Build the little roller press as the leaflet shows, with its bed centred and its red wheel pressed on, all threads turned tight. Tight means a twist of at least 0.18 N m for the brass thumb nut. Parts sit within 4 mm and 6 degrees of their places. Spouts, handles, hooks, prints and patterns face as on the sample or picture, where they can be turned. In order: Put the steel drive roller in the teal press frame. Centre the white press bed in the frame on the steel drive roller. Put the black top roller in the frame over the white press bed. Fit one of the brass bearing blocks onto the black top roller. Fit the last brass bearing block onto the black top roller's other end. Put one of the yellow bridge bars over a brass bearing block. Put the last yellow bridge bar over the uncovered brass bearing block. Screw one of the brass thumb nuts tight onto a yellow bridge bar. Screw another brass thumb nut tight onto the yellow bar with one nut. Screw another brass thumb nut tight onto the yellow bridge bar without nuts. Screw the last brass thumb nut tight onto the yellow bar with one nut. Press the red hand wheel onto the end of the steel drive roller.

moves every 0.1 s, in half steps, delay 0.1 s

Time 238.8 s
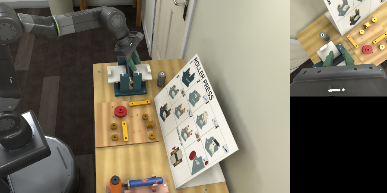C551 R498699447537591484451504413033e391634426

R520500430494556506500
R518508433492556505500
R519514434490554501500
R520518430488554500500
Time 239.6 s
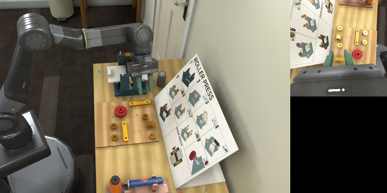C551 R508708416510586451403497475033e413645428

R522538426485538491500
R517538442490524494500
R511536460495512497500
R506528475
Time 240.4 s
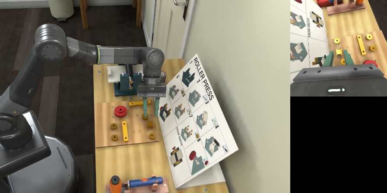C551 R513719401503582443400500496033e422651425

hold
hold
hold
R496498502
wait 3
R499510497
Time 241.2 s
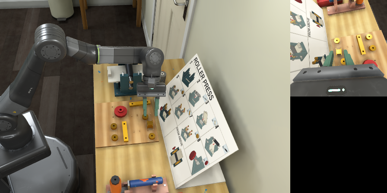C551 R512719401503582443400500496033e422651425

R500522493
R499530490
R499532490
R499532490
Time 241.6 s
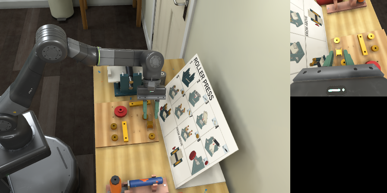C551 R513723400503582443400500495033e423651425

R498530492
R497522493
R498514496500498500500
hold
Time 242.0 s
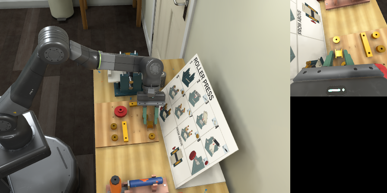C551 R513729398502582443400500496033e425652425

hold
hold
R498498499500500500467
hold
hold
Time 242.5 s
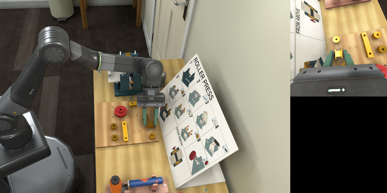C551 R513730398503582443400500495033e425653425

hold
hold
hold
hold
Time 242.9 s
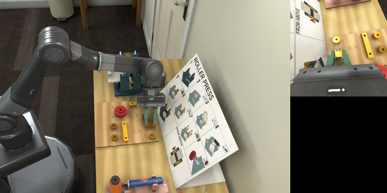C551 R513730398503582443400500495022e425653425

hold
R497480501
R498460503
R491448515504492500500
R484446530507480504500
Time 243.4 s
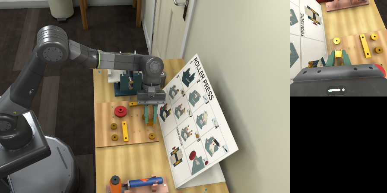C551 R513725398503582443400500494022e424652424

R476448546512464507500
R472460558515452509500
R472468560516444508500
R475470555516442505500
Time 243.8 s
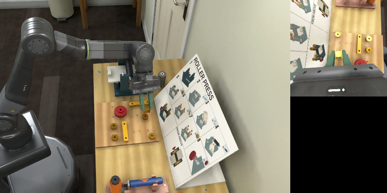C551 R508716409513588454406496465022e413644425

R479472550514442504500
R480474548511442502500
R481476547508442498500
R480474544507440497500
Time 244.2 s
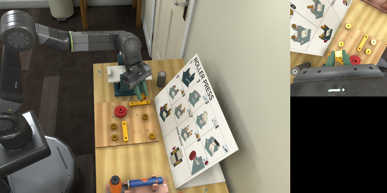C551 R504711420528591471430499429022e400637423

R480474544504440493500
R479472546502442489500
R477470549498442487500
R477468552497442486500
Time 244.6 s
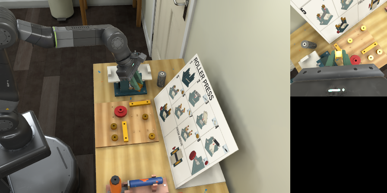C551 R500705430543590489467504405022e388632420

R475466555496446483500
R473466556496452483500
R473478551497462486500
R477494542496474491500
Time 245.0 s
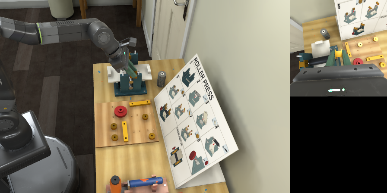C551 R494698443555583506508501400022e375629417

R486508527497486493500
R493514512499496497500
R498510503
R498504499
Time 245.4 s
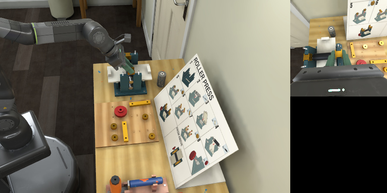C551 R492701447557582508515500401022e373629416

hold
hold
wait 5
R500504500
R500510500
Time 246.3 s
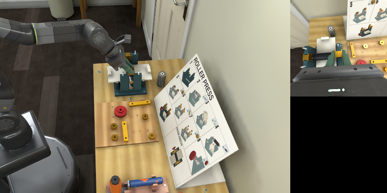C551 R492701446557582508514500401022e374629417

R498512499
R498512499
R499514497498500499500
R499518497497500498500
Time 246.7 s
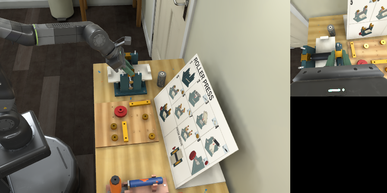C551 R492703446557582508514500401022e374629417

R498520499
R498518499498500499500
R499516497
R499512497
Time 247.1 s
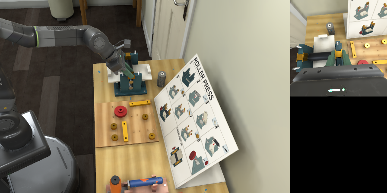C551 R492707446558581507514498401022e375629417

R499506497
hold
hold
R499502497497500501511
hold
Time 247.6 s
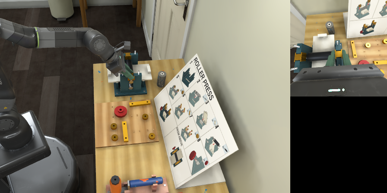C551 R492709446558581507515498401022e376629418

hold
hold
hold
hold
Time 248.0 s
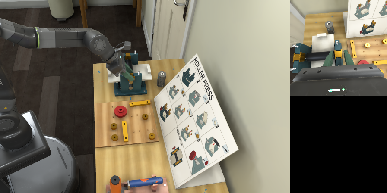C551 R492709446558582506515497401033e376629418

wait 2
R498482499500500500495
R499466494502502501500
R498462473504514505500
R495470450505528510500
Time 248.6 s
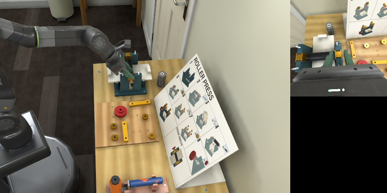C551 R492706445557582506514498401033e375629417

R493484435505540515500
R492496429504550517500
R493502435503554514500
R493504442503556511500
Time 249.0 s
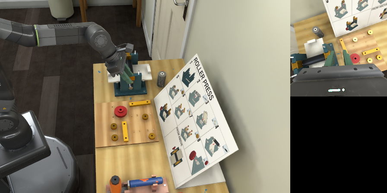C551 R491702431548588493481502402028e376629416

R491506445501556510500
R493506446498556508500
R494508449497556505500
R493512451494556501500
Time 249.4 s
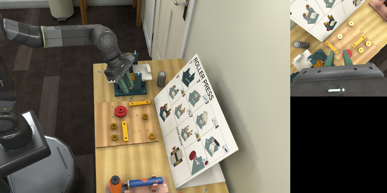C551 R490704419535590475443500418028e382630417

R493514451493556500500
R493518451491556499500
R492524448489556495500
R490530447486554492500
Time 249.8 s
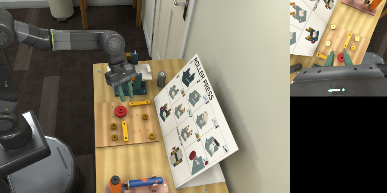C551 R489707410523589461417497444028e388632419

R491534445485550491500
R494538449486544492500
R496540457491530492500
R495540466496516495500
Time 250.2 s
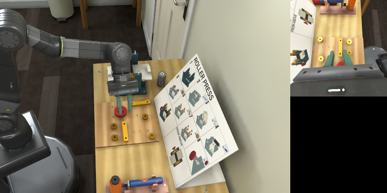C551 R487714399510583446402498479028e396635420

R496530479
R499520490
R499508494
hold
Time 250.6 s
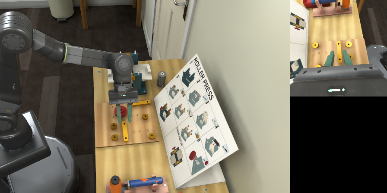C551 R487721394508582444401500486028e399636419

R497498501
hold
hold
hold
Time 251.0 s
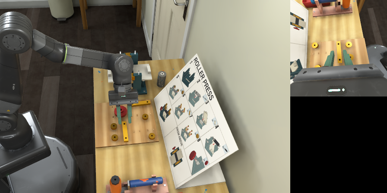C551 R487722393508582444401500486028e399636419

R499508497
R500520493
R499530490
R499534490
R499532490
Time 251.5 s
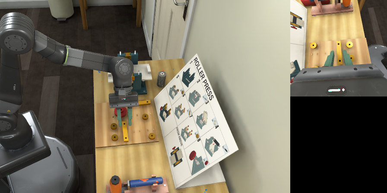C551 R487726392508582444401500486028e401637419

R499528490
R500522493
R499514494
hold
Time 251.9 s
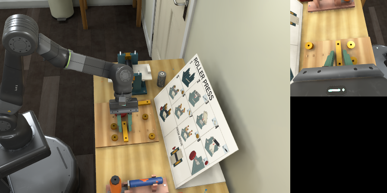C551 R488732390508582444401500486028e404638419

R498500499
hold
hold
R497498501500500500472
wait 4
